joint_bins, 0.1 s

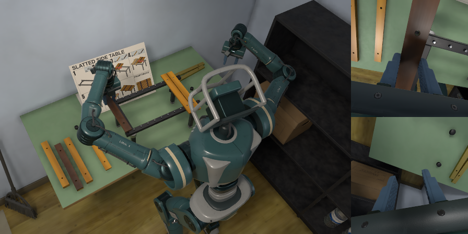R joints 83 71 -59 99 -89 114 -98, 422 -407 273, 1 -1 -100, 82 58 0, 42. L joints 117 40 -110 83 -70 91 39, 517 242 273, 0 1 -100, -1 -100 -1, 31. Torso joints 367. Base. Camera -361 558 1416, 45 -37 -81, -55 -83 7

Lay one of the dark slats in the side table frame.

128 128 128 128 128 128 128 98 129 116 131 127 132 127 138 0 128 128 128 128
